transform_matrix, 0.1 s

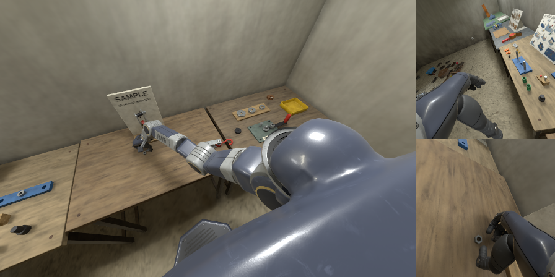R 661 -5 834, 0 0 -100, 74 67 0, 16, tips 17 25 107, 17 69 107, 6 44 74, -10 40 66, -21 39 60. L 342 480 1230, 25 8 -97, -3 -100 -9, 96, tips 15 12 123, 21 -106 124, 4 -106 125, -13 -107 122, -28 -104 102. Base. Head -36 53. Camera 94 -42 1524, 49 -36 -80, -59 -81 0
right matrix: -0.673 0.740 0.000 0.661 0.740 0.673 -0.001 -0.005 0.000 -0.001 -1.000 0.834; gripper: 0.016; thumb: 0.017 0.025 0.107; index: 0.017 0.069 0.107; middle: 0.006 0.044 0.074; ring: -0.010 0.040 0.066; little: -0.021 0.039 0.060
left matrix: 0.968 -0.026 0.248 0.342 -0.047 -0.996 0.079 0.480 0.245 -0.088 -0.965 1.230; gripper: 0.096; thumb: 0.015 0.012 0.123; index: 0.021 -0.106 0.124; middle: 0.004 -0.106 0.125; ring: -0.013 -0.107 0.122; little: -0.028 -0.104 0.102
base: 0.000 0.000 0.000
head: -0.635 0.920

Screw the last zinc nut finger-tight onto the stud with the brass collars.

right matrix: -0.668 0.744 0.000 0.656 0.744 0.668 -0.001 0.001 -0.001 0.000 -1.000 0.823
left matrix: 0.968 -0.026 0.249 0.341 -0.047 -0.996 0.080 0.480 0.246 -0.089 -0.965 1.230
